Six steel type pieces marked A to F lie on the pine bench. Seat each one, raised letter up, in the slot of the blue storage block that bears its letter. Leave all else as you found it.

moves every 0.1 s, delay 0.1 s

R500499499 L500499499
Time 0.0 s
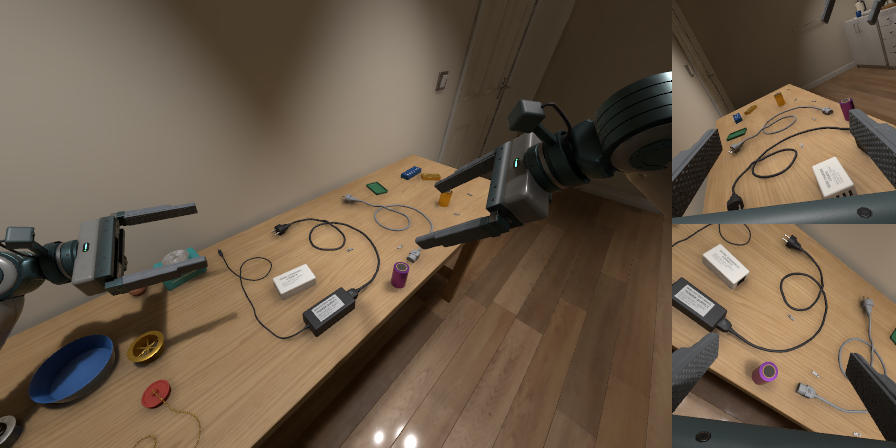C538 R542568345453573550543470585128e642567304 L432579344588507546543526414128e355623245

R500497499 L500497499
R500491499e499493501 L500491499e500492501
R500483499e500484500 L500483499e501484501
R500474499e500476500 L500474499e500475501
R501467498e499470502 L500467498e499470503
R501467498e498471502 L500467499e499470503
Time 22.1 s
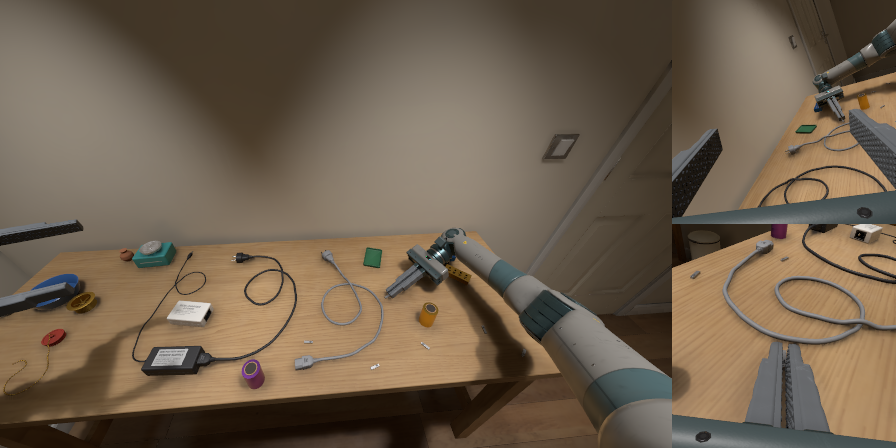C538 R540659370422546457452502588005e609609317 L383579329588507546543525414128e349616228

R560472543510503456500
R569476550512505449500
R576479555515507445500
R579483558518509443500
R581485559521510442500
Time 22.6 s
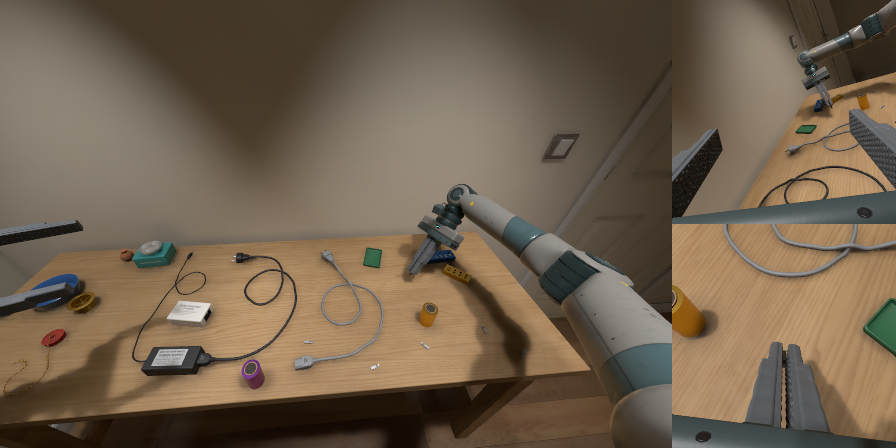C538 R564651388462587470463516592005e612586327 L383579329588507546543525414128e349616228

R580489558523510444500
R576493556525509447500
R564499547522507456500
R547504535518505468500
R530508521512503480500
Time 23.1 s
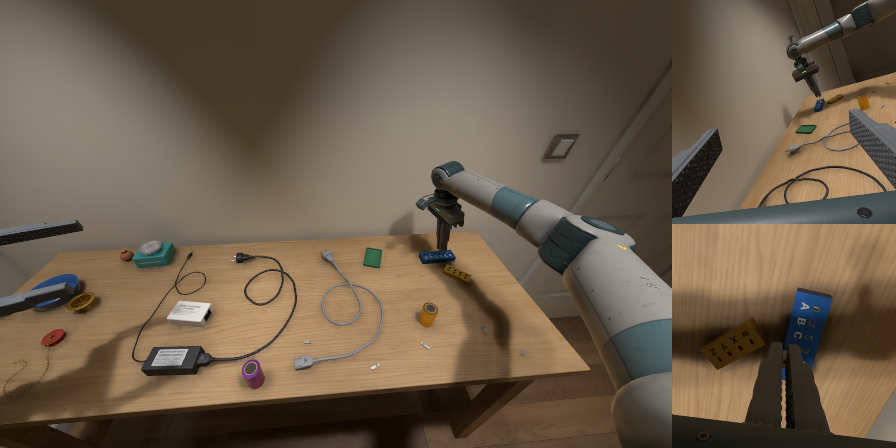C538 R593648409527596498485506599005e607577332 L383579329588507546543525414128e349616228

R515510511507501489500
R507509504
R503508500
R501505499
hold
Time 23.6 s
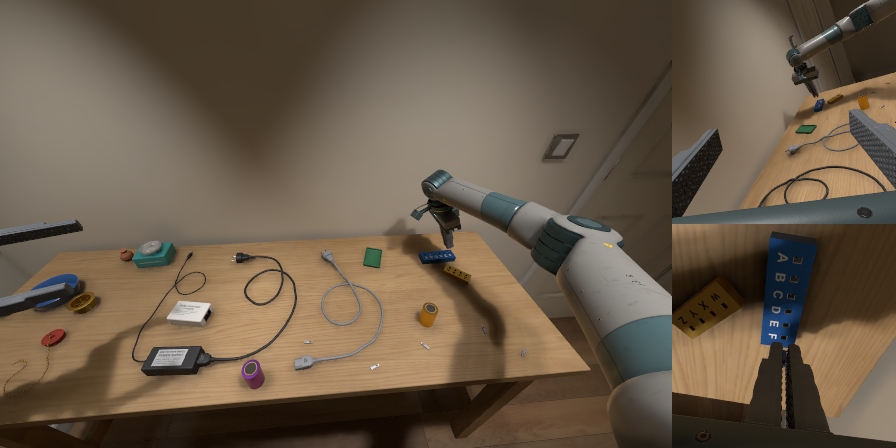C538 R598651413540592505486500599005e606579332 L383579328588507546543525414128e349616227

hold
hold
hold
hold
R501505498
R501510497
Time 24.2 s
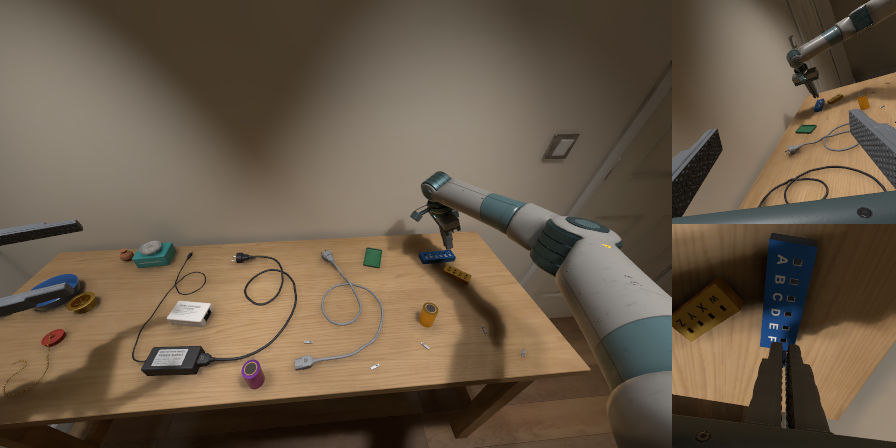C538 R598652413540592505486500599005e606579332 L383579328588507546543525414128e349616228

R501513497
R500511498
R500508499
R500506499
R501506499
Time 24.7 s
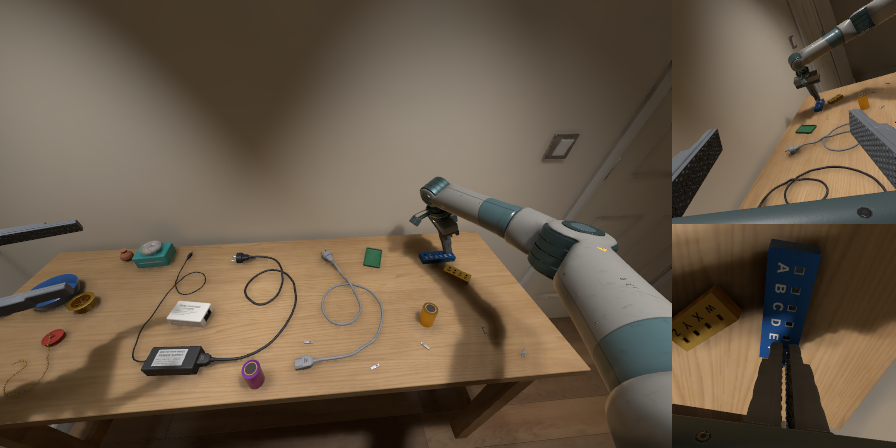C538 R598656413540592505486500599005e605581332 L383579328588507546543525414128e349616227

R501506499
hold
hold
hold
hold
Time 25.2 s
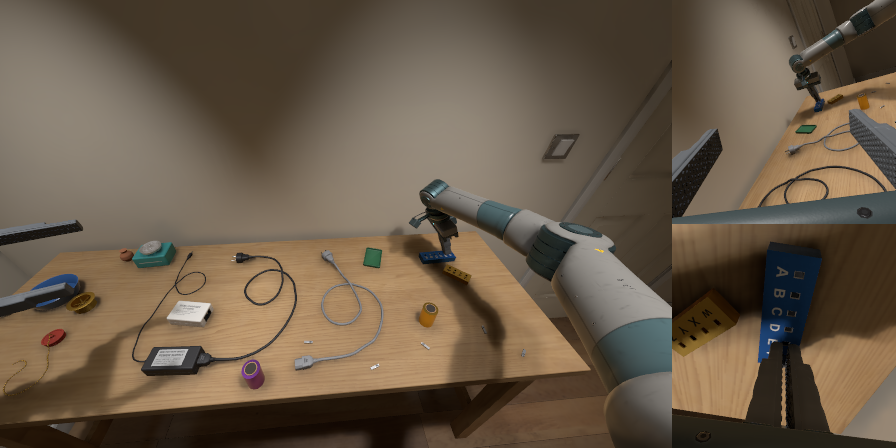C538 R598658413540592505486500599005e605582332 L383579328588507546543525414128e349616227

R500500499500501500521
hold
hold
hold
R501498498
R500492497500500501500
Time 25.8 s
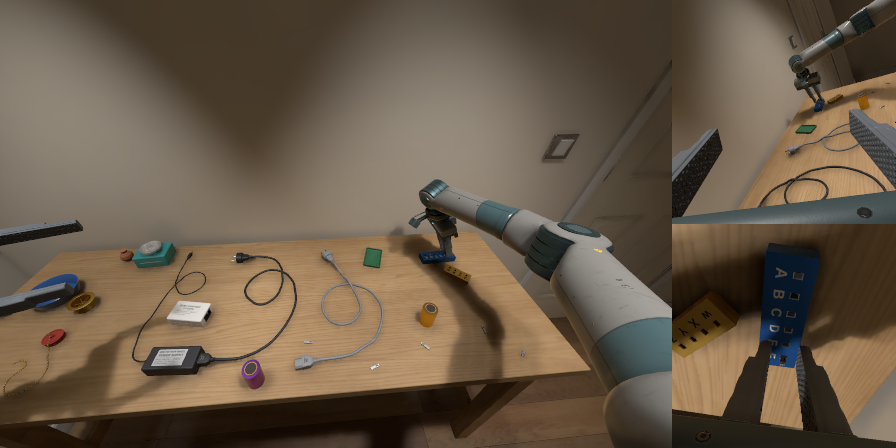C538 R598658413540592505487500599026e604582332 L383579328588507546543525414128e349616228

R497482494499499502500
R488470483497499506500
R477460469495498511500
R464458453493497518500
R454462441491496523500
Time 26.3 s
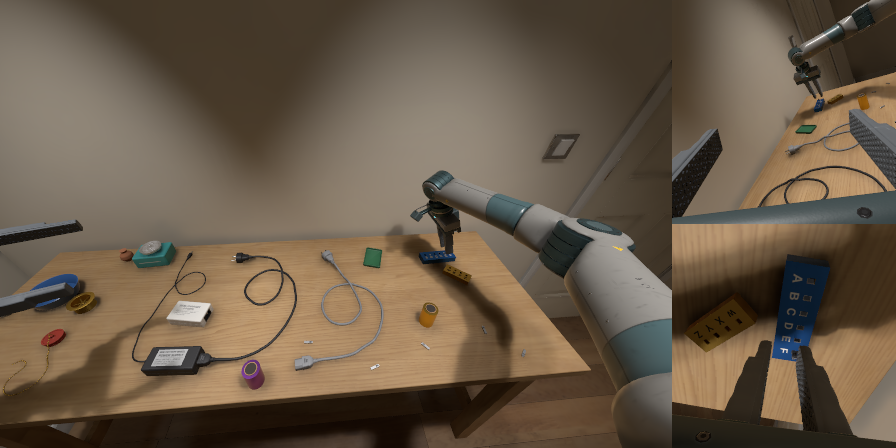C538 R592648405531595502485503599026e612577329 L383579328588507546543525414128e349616227

R448469432489496526500
R444476427488496528500
R442482424488495529500
R441487423489495530500
R440492422489495531500
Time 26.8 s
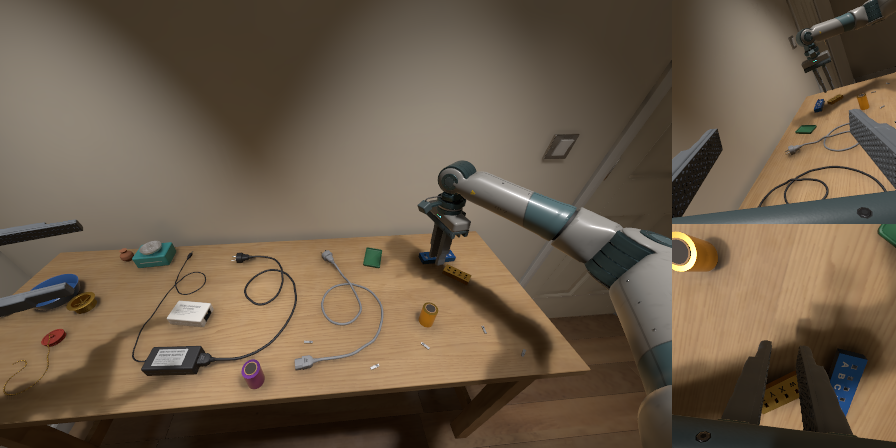C538 R570639379496599490477508597026e626578319 L383579329588507546543525414128e349616228

R440495422490495531500
R440499422490496531500
R440503422491496531500
R440507423491496531500
R441511424492496531500
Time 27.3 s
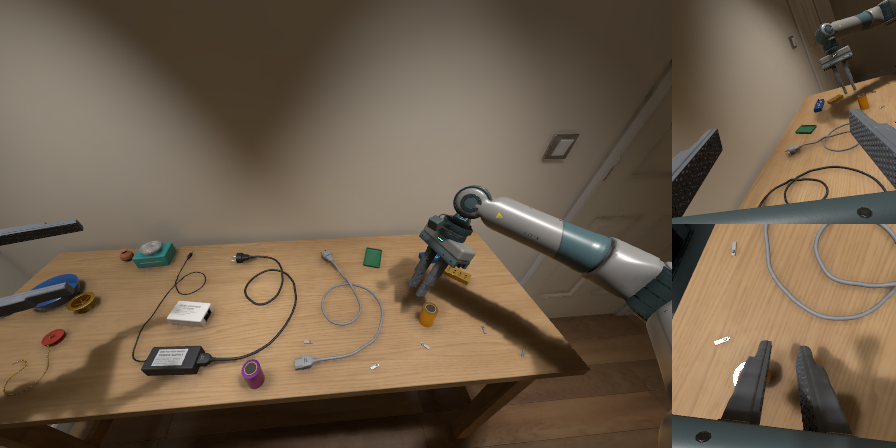C538 R547639349459588478467508594026e636587306 L383579329588507546543525414128e349616228

R442517427493497531500
R445523430494497530500e511534464
R451531437495498527500e506535467
R459537447496499523500
R472536462497500516500
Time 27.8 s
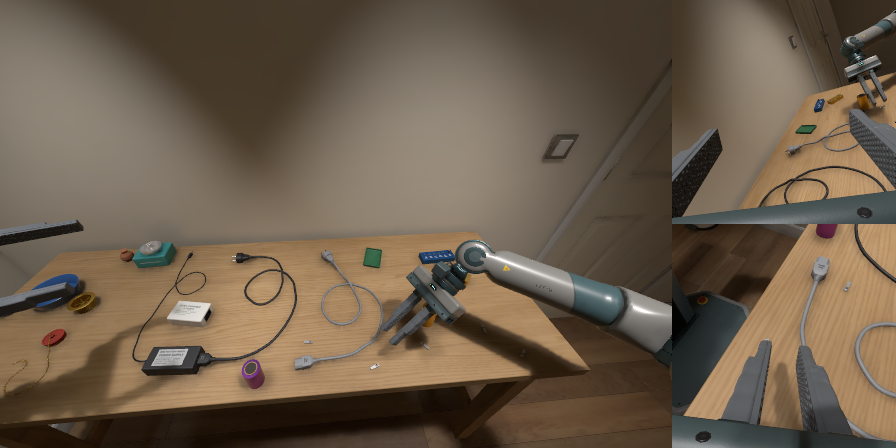C538 R526649324431566470461502592026e640600293 L383579329588507546543526414128e349616228

R483530477498500510500
R493519489
hold
R499504498
hold
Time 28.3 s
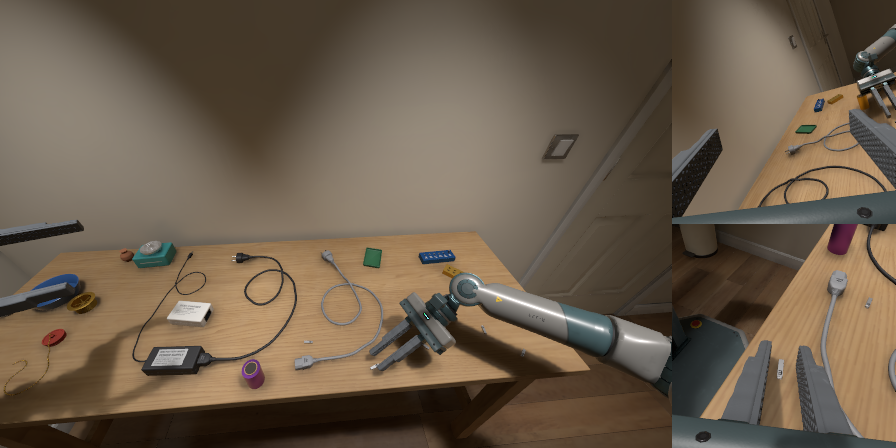C538 R522657318425559469461500592026e640606289 L383579329588507546543525414128e349616228

hold
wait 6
R501504500
R501509500
R501513499
R501514499
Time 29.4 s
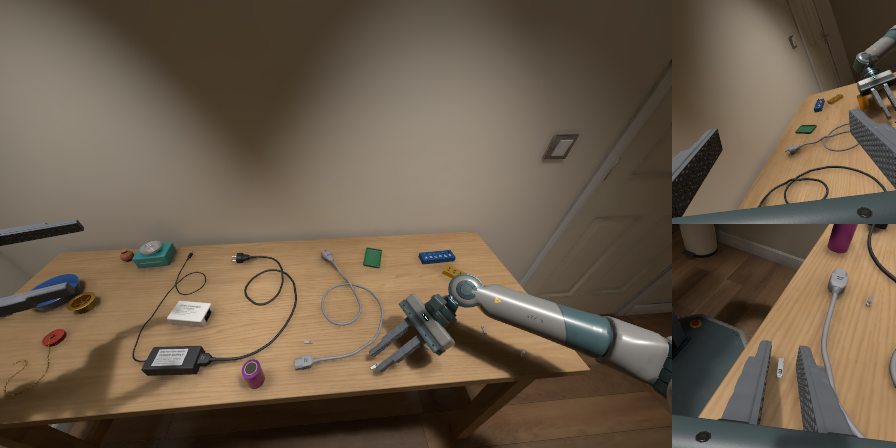C538 R522659318425559468461500592026e639607288 L383579329588507546543525414128e349616228

R501512499
R501508500
hold
R501502499
hold
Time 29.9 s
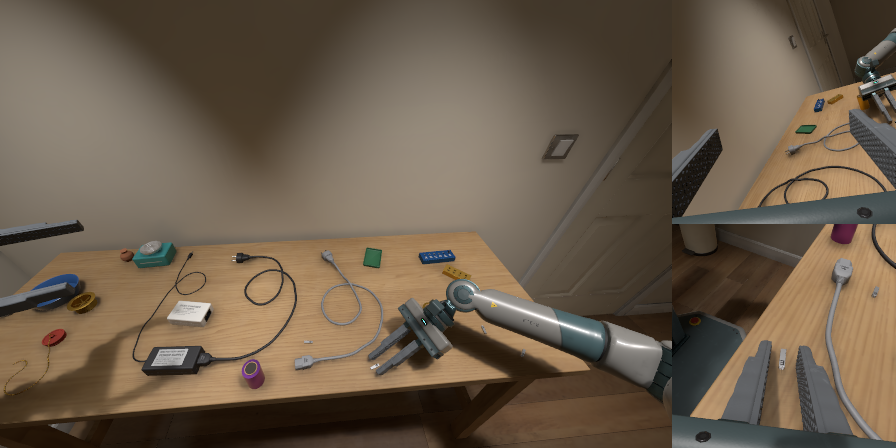C538 R522662318425558468461500592026e638608288 L383579329588507546543525414128e349616228

hold
R501502499500500500474
hold
hold
hold
R501501500500500499500
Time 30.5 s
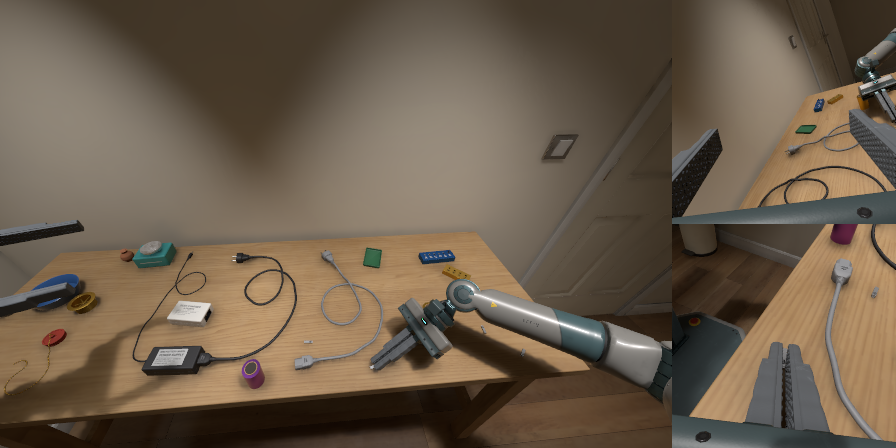C538 R522662318425558468461500592005e638608288 L383579329588507546543525414128e349616228

R502496504500500498500
R505491511501500495500
R512484528502500490500
R520480545502500485500
R529480561503501479500
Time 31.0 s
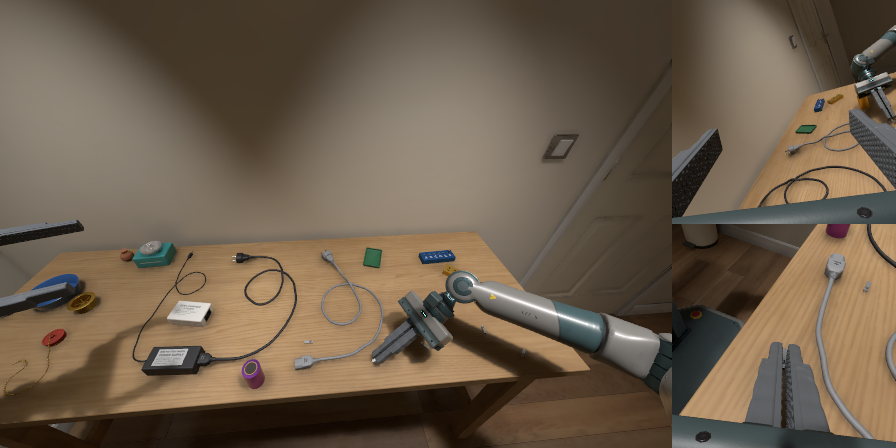C538 R524659325430565469461502592005e637605293 L383579329588507546543525414128e348616228

R536482571504501475500
R542484576505502473500
R546485577505502471500
R550487577506503470500
R553488577507503469500e470466545
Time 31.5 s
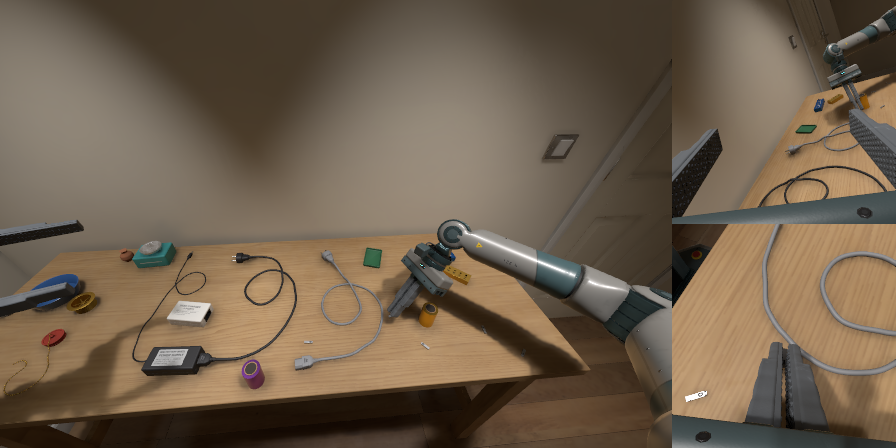C538 R540653354456586474465510593005e629595310 L383579329588507546543525414128e349616228

R557489576508503467500
R560490575509503466500
R563491574510504464500
R565492573512504463500
R568494572514504461500
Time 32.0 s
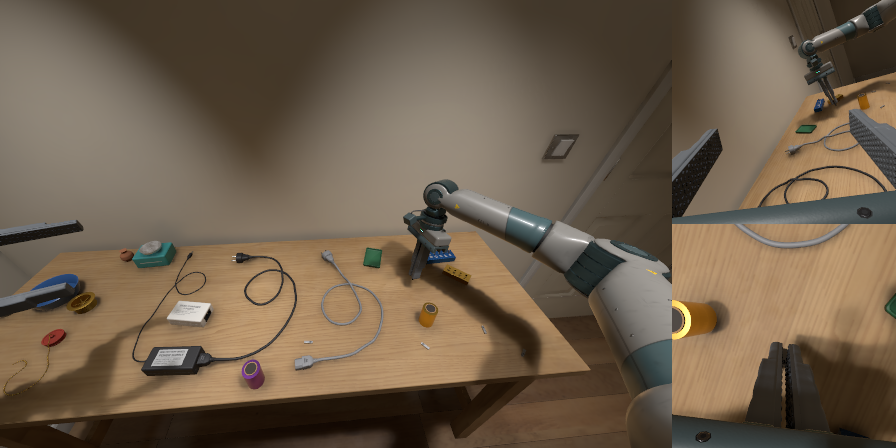C538 R563650384497599485475514596005e616582325 L383579329588507546543525414128e349616228

R570495570515504459500
R570498565516504458500
R567500558517504459500
R553504544515502466500
R537508529512501476500
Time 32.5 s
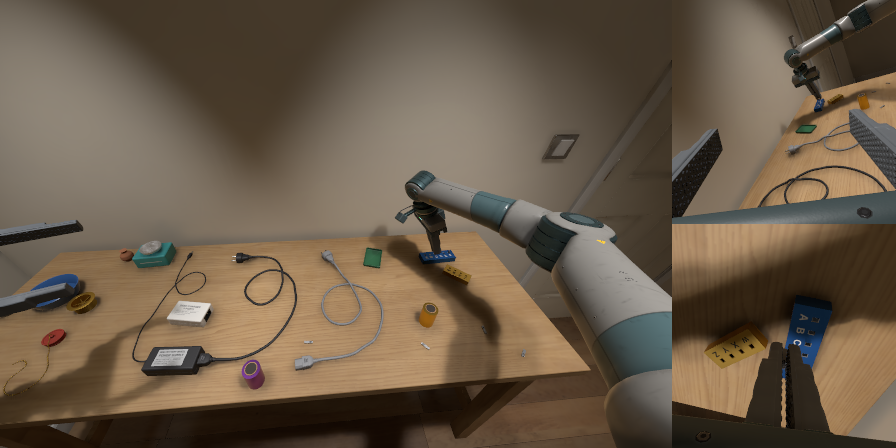C538 R588650408547588502486505599005e601577335 L383579328588507547543525414128e349616227

R521510515507500486500
R511510506
R505508502
R502506500
hold
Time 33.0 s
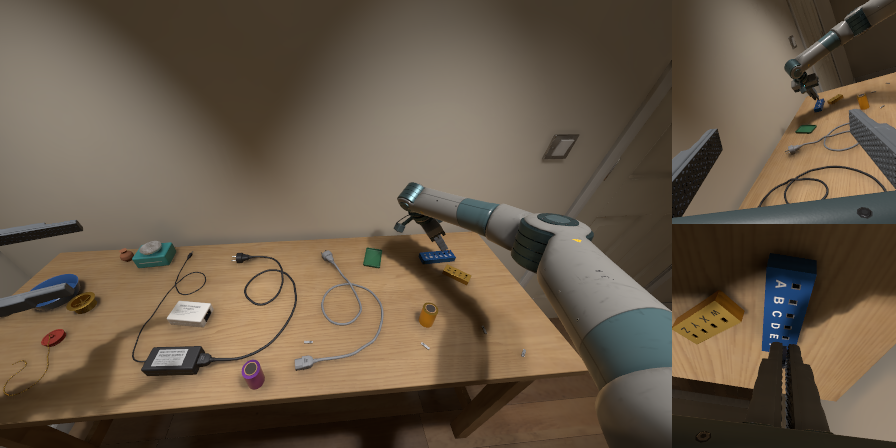C538 R594653412558581507487500599005e598580336 L383579328588507546543525414128e349616227

hold
hold
R501500499
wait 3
R501503499
R502506499
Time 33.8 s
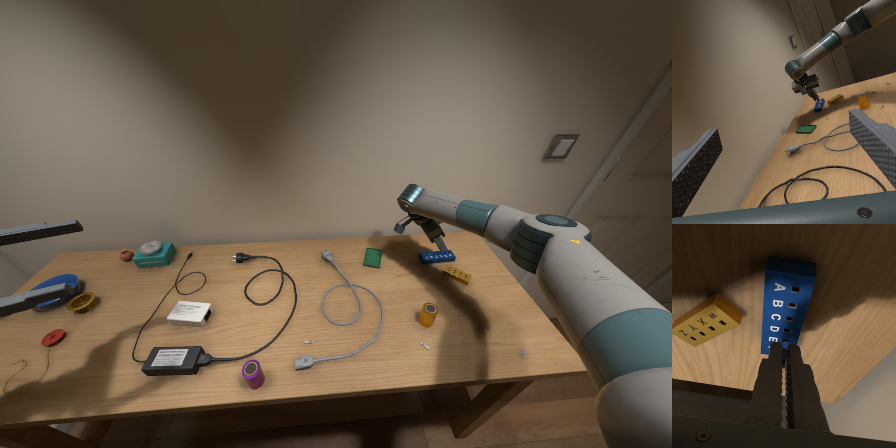C538 R594654412558581507487500599005e597580336 L383579328588507546543525414128e349616227

R502508499
R502508499
R501507498
R501506498
hold
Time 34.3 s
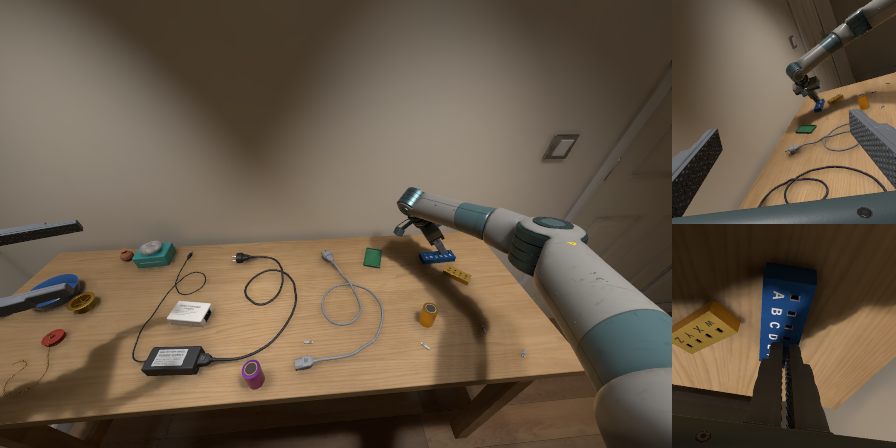C538 R594657412558581508487500599005e597582336 L383579328588507546543525414128e349616227

R501503499
hold
hold
hold
R501499499500500500521
hold
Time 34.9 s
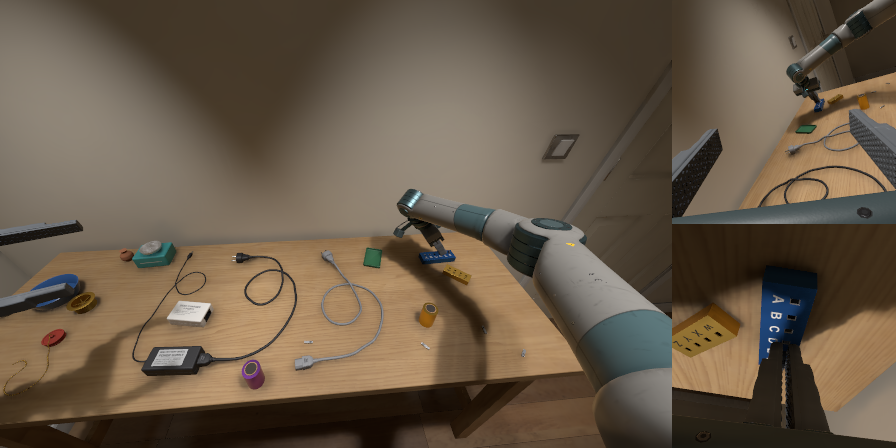C538 R594658412558581507487500599005e597582336 L383579328588507546543525414128e349616228

hold
hold
R501495499
R500489498
R499475494499498499500
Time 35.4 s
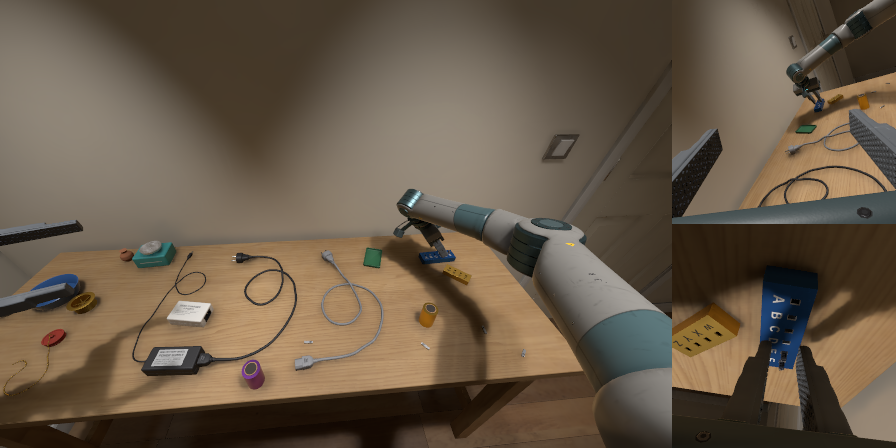C538 R594657412558581507487501599026e597581336 L383579328588507546543525414128e349616227

R497459487496496499500
R493446476491493498500
R488439464485489498500
R483440451479485497500e512453501
R480444440473481496500e509439501
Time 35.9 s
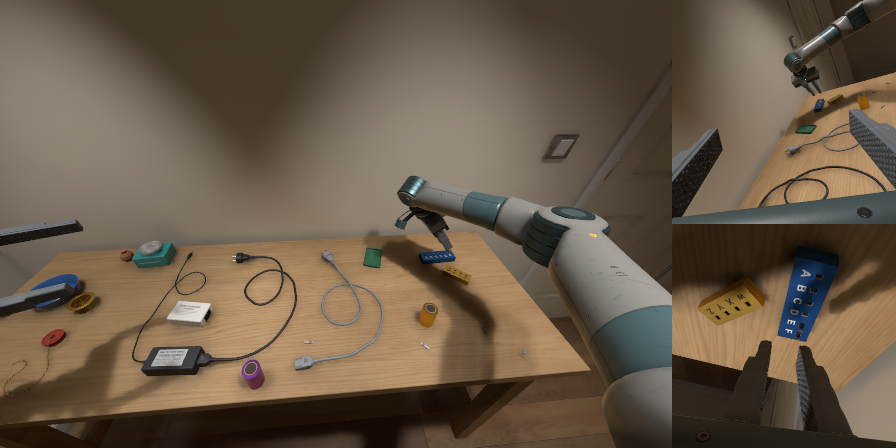C538 R591640405559581505478510597026e604571335 L383579328588507546543525414128e349616227

R478451432468478496500e501430503 Le500500502
R476458425464476497500e494429502
R475465422459474499500e484431503
R474470419455473501500e478434502
R473477420452472503500e471442503
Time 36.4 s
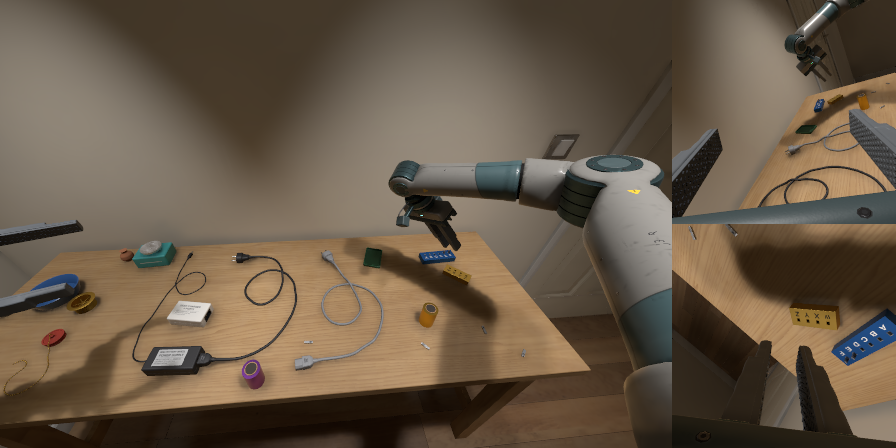C538 R581623379563577491451549572026e602543335 L383579329588507546543525414128e349617228

R473483422450471505500e472464505
R474491427449471508500e472480507
R475498433448472510500e473495509
R475506440448473513500e476510511
R475513447448474516500e474520513
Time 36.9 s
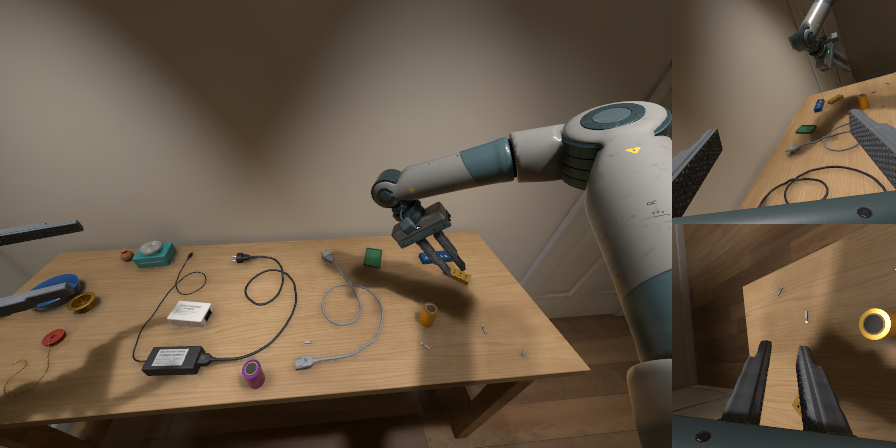C538 R571619350566568468430571504026e593534337 L384579329588507546543525414128e349617228

R475523454448476518500e471530515
R475533461449477520500e472541515
R476546469451479521500e471557515
R478560476456482521500e472570513
R482568483464487519500e474574508
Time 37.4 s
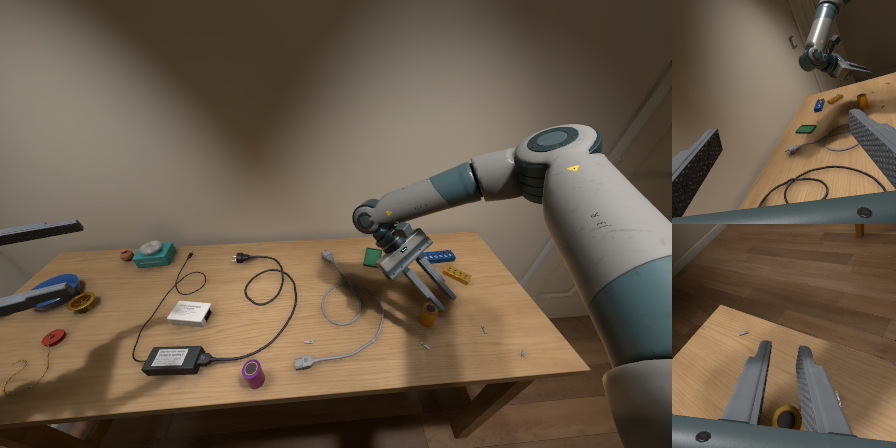C538 R561630335565554447426532441026e582551343 L384579329588507546543525414128e349617228

R487570489474491514500e474570504
R492561493484494510500
R496547496
R499531497
R500516499
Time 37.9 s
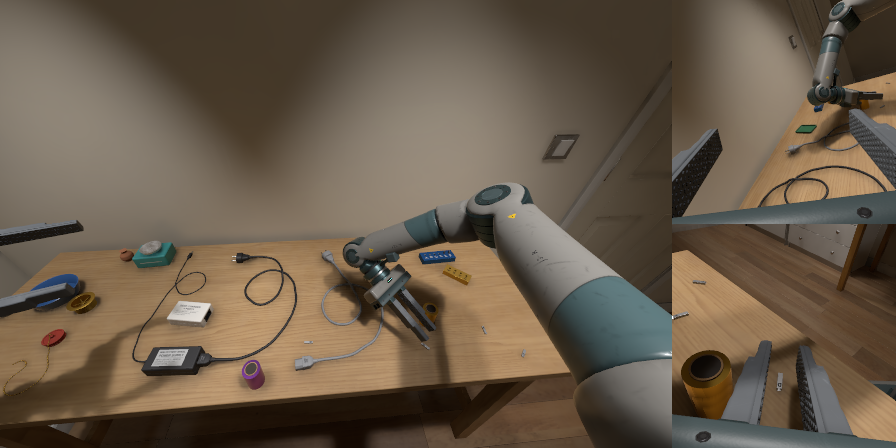C538 R556654331564546438430500428026e575572343 L384579328588507546543525414128e349617227

hold
hold
hold
hold
R502504499
R503509499
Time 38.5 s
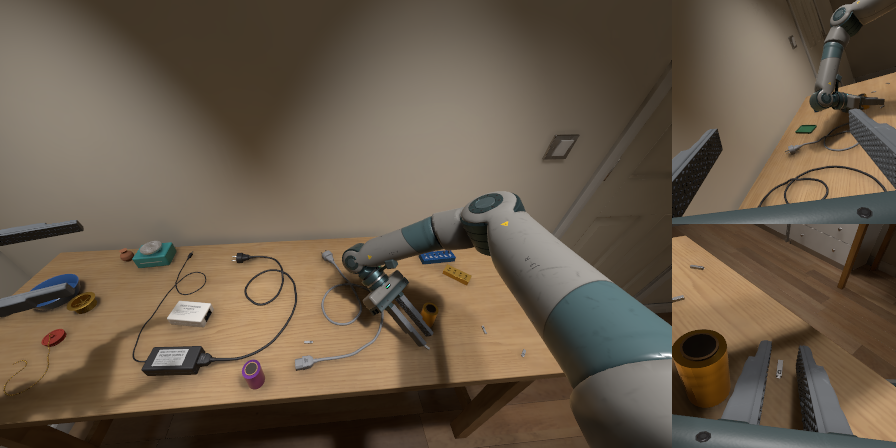C538 R556657331563547439430500428026e575573343 L384579329588507546543525414128e349617228

R503513498
R502514499
R501512499
R501508499500500500500
R501504499
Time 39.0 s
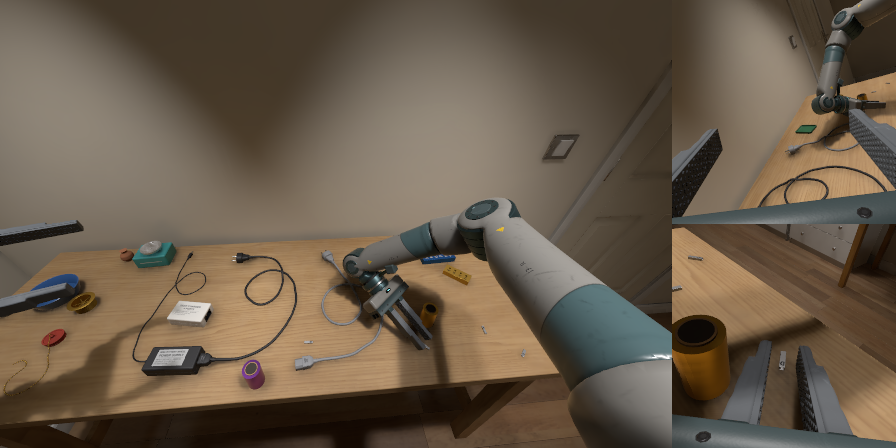C538 R557662331563547439430500428026e574577343 L384579329588507546543525414128e349617228

hold
hold
hold
R501501499500500500474
hold
hold
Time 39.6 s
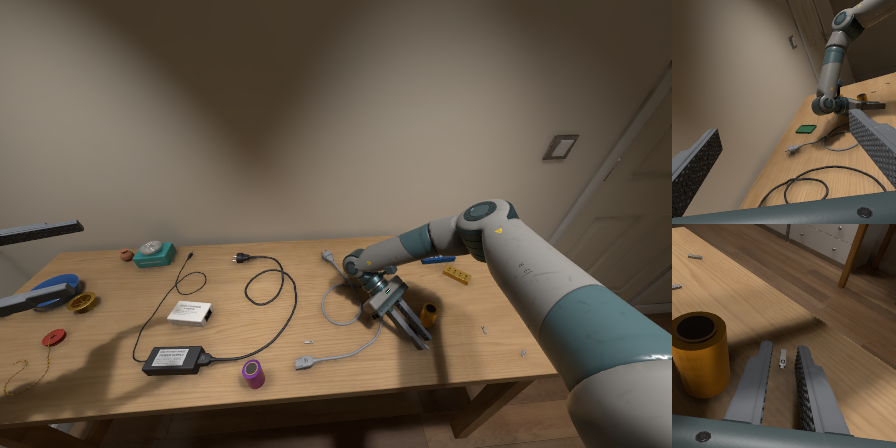C538 R557662331564547438430500428005e574577343 L384579329588507546543525414128e349617228

hold
R502497498
R502490499
R502475501502501500500
R503456505505502498500e511465503
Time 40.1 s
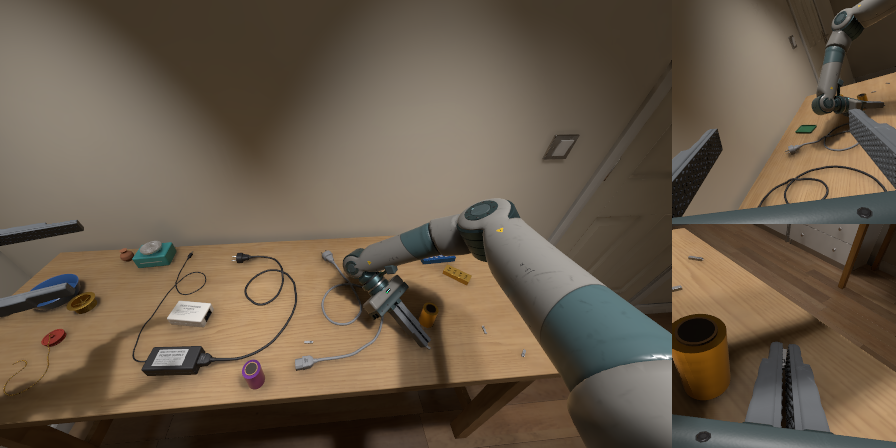C538 R557660331564547439430500428005e575575343 L384579329588507546543525414128e349617228

R506440512511504495500e514449503
R510430521517507491500e516439502
R514428532525511488500e517435498
R519432543533516485500e515433495
R523439552540520483500e514436492
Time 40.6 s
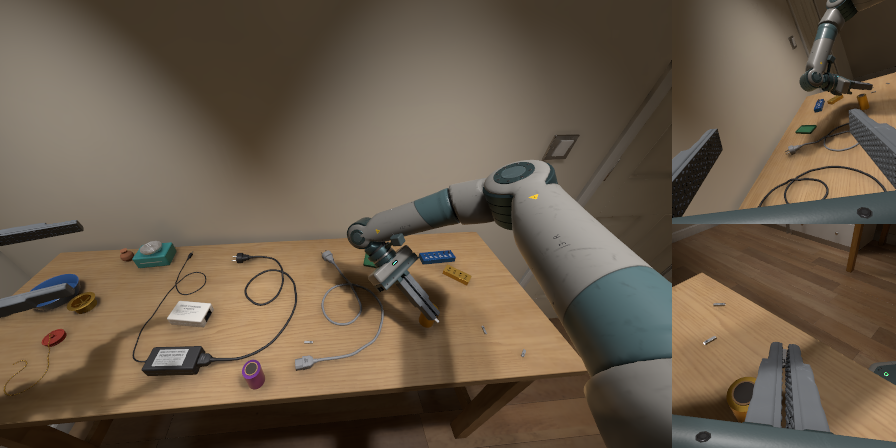C538 R560635340563555445425526439005e582552343 L384579329588507546543525414128e349617228

R525448558546523482500
R527459562549526482500
R527470564550529484500
R528479565550531487500
R529488566550533489500
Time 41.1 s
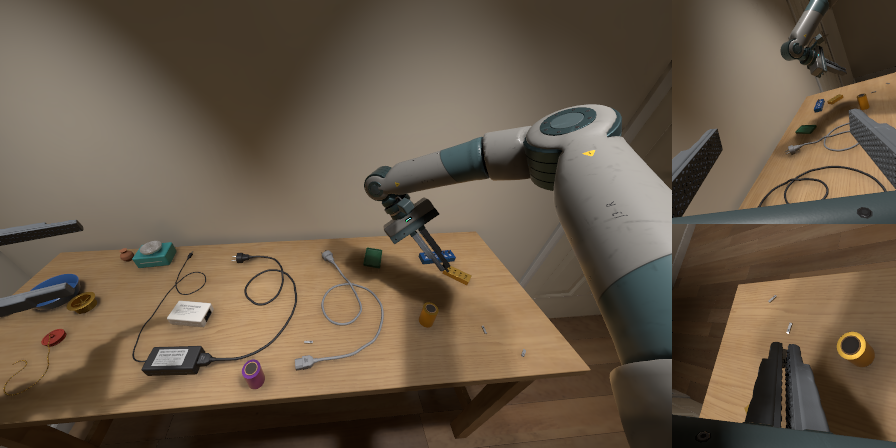C538 R570619365561570463424565499005e587534339 L384579329588507546543525414128e349617228

R529496566550534491500e508486494
R528503566549535494500e509495496
R528512566549536497500e515510498
R528522566548538500500e519523499
R528535564546538502500e520538501
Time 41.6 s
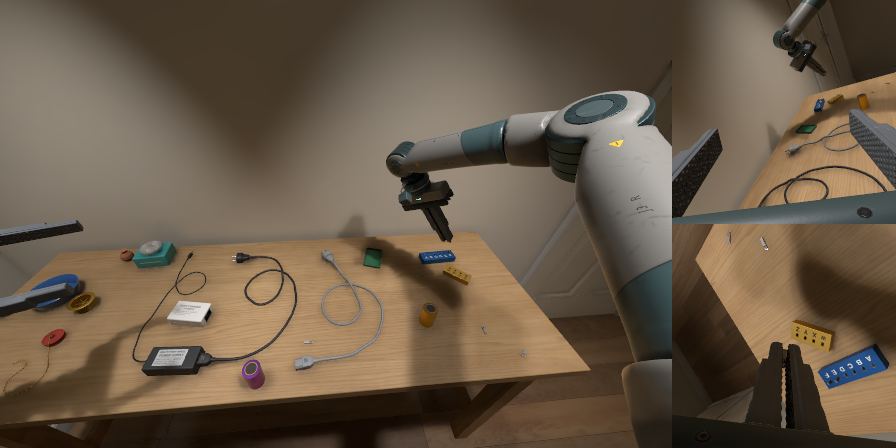C538 R581621391554583486448547572005e592533337 L384579329588507546543525414128e349617228

R527549561542537504500e516547502
R523559551536532505500e509548504
R518565539528524505500
R512561525519515504500
R506551514511508503500
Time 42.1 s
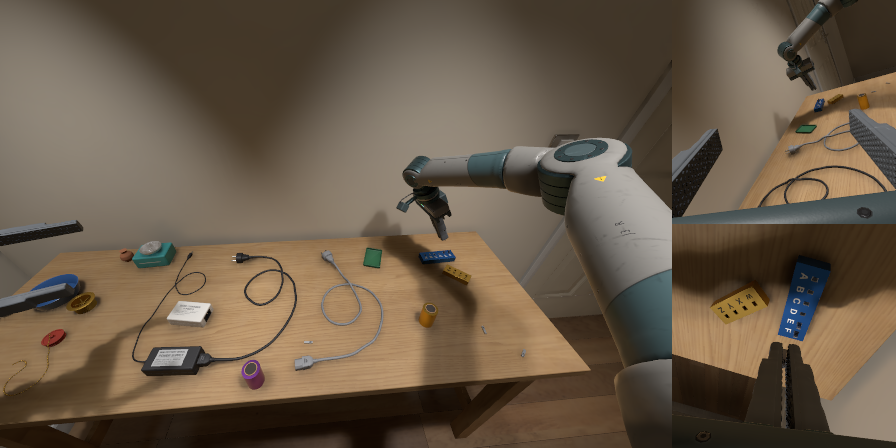C538 R589642410547588503484505599005e596550338 L383579328588507546543525414128e349617227

R503536506
R500524501
R501514499
R500509498
R501506498500500500500
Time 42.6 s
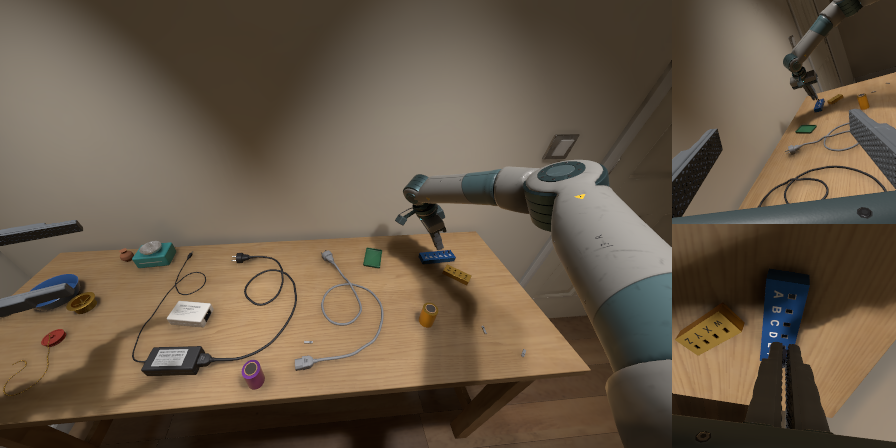C538 R589652412546588506486500599005e595556339 L383579328588507546543525414128e349617228

hold
R501501499
hold
hold
R500504499
R500508499
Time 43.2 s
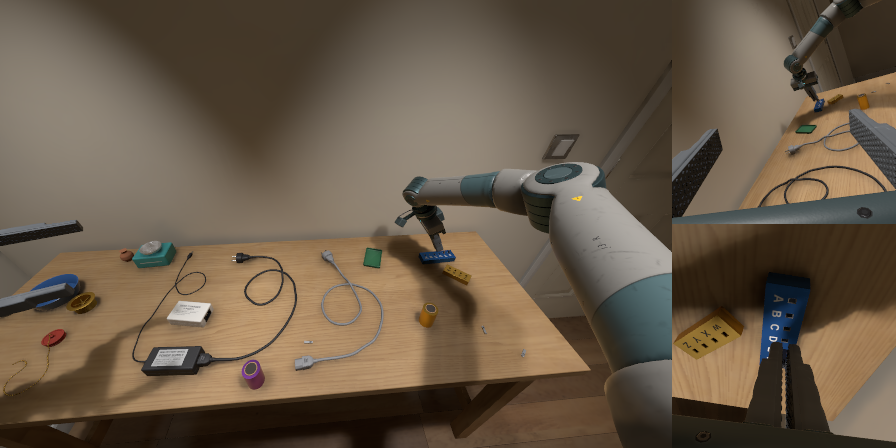C538 R589653412546588506487500599005e595557339 L383579328588507546543525414128e349617228

R500510499
R501509499
R501507499
R501506499
R501505499
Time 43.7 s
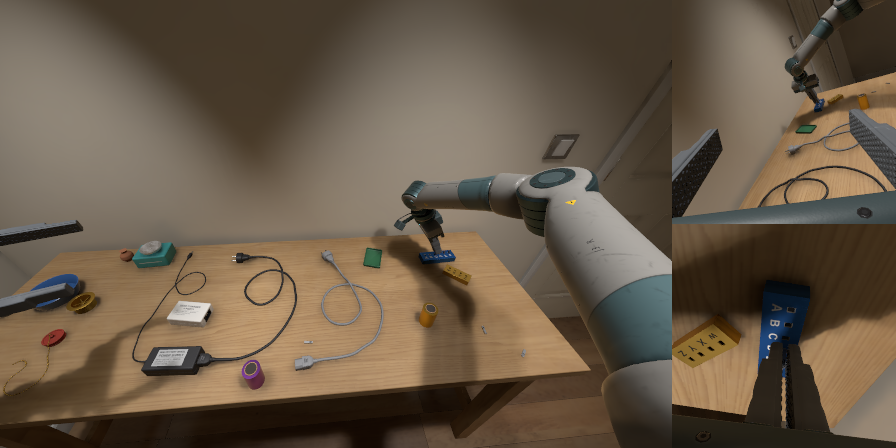C538 R589657412547588506487500599005e594559340 L383579328588507546543525414128e349617228

R501505499
R501504499
hold
hold
hold
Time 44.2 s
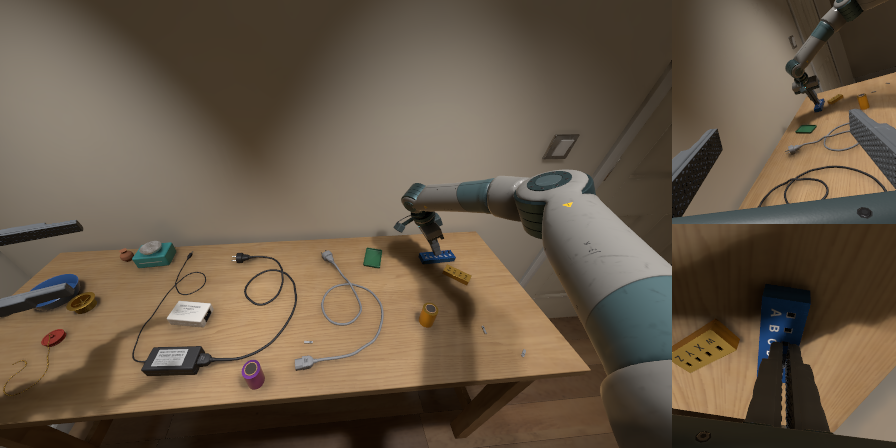C538 R589658412547588506487500599005e593560340 L383579328588507546543525414128e349617228

R501499499500500500521
hold
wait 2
R501498498501501500500
R501492496501502501500
R503484492503505501500
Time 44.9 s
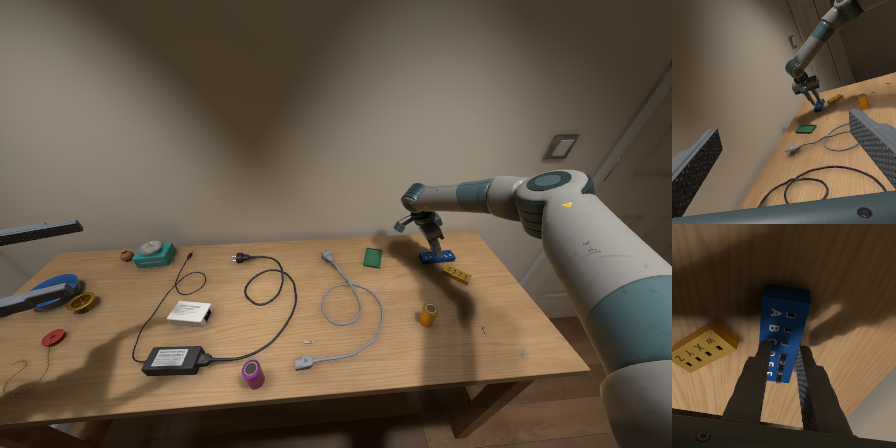C538 R589658412547588506487500599026e594560340 L383579328588507546543525414128e349617227

R508476480508514503500
R514472466514525505500
R519473452519535508500
R522476443522541510500
R523482438523546511500e566481457
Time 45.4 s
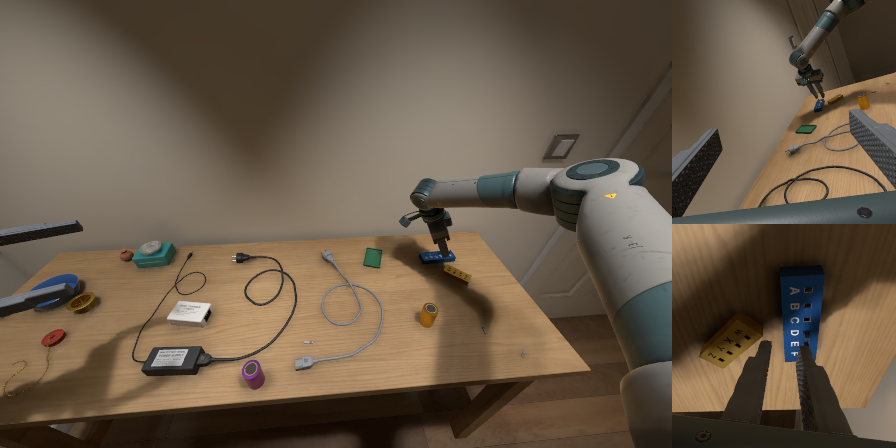C538 R593649401543590508514484598026e611550331 L384579328588507546543525414128e349617227

R524486435523549512500
R525491432523552513500
R525494430523554514500
R526498428522555515500
R527500427521556515500e557510432
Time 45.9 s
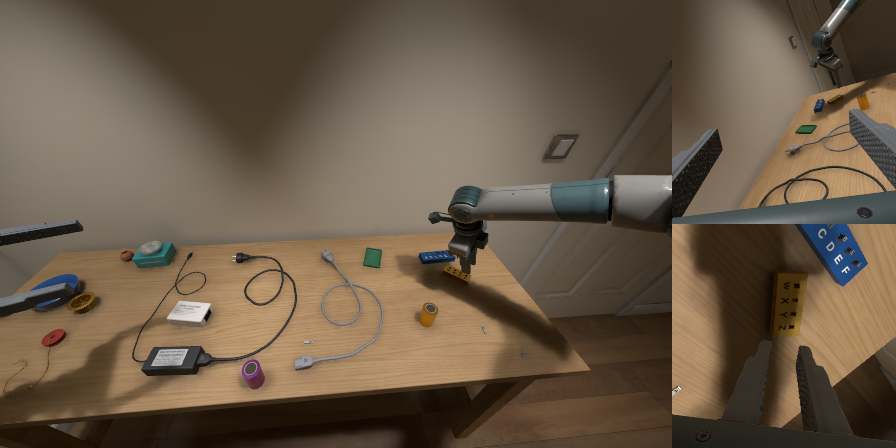C538 R602644376534593512574466558026e637549310 L383579329588507546543525414128e349617228

R527503427520557515500
R526506427519557516500
R526511427517558516500
R526516428516557517500e538522417
R524523433514554516500
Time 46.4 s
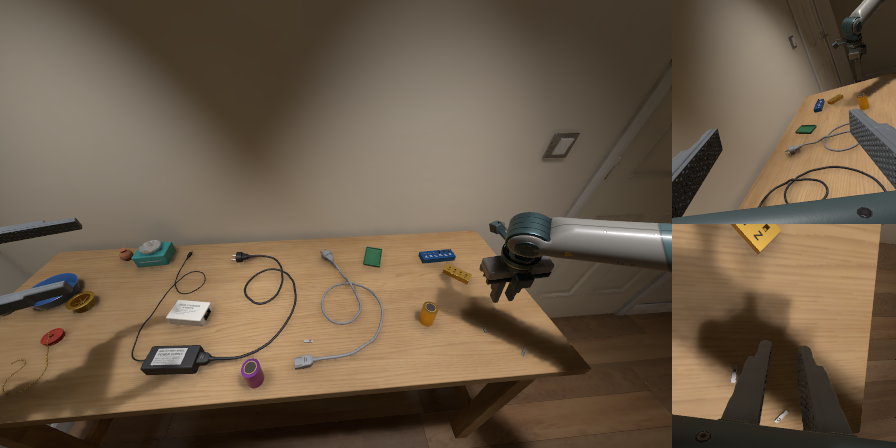C538 R613646348524596515596479480026e657555279 L383578329588507546543525414128e348616228

R521529440512548515500
R515530456508535511500
R510526472505522506500
R504517486502511503500
hold
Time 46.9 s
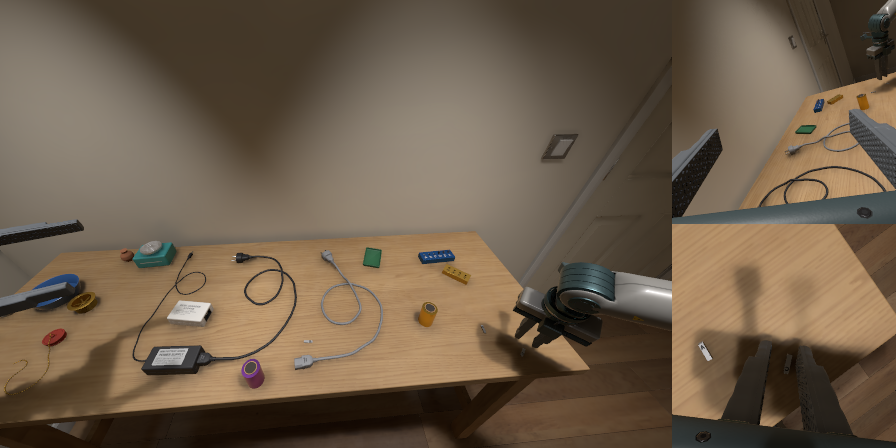C538 R619657330517597518574499433026e662561261 L383579329588507546543526414128e348616229

hold
hold
hold
hold
R501505500
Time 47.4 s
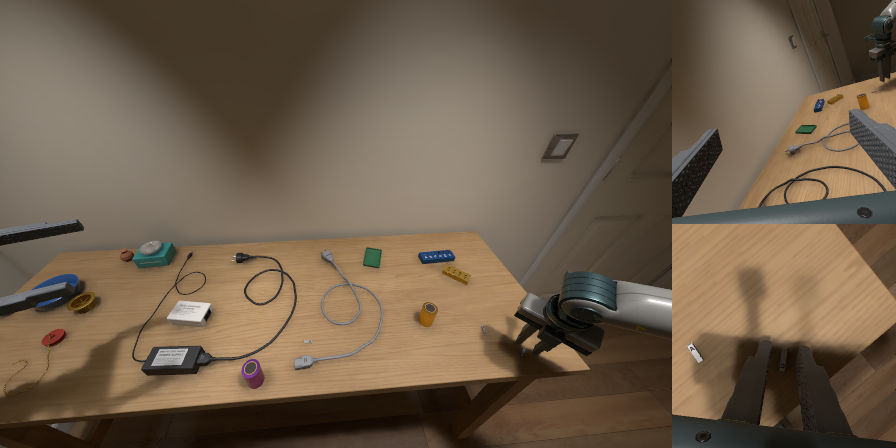C538 R620659329517597517572500431026e663561260 L383579329588507546543525414128e348616229

R502510500
R502513499
R502513499
R501511499
R501508499
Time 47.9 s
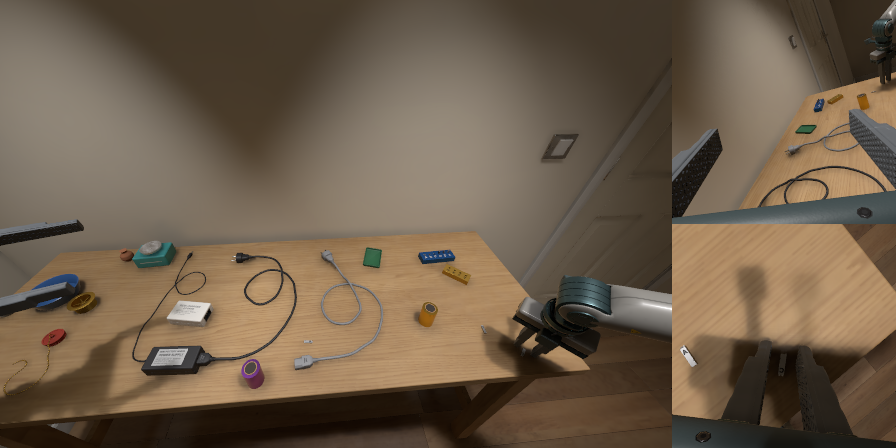C538 R620663329517597517572500431026e662561262 L383579329588507546543525414128e348616228

hold
hold
hold
hold
R500502499500500500474
hold
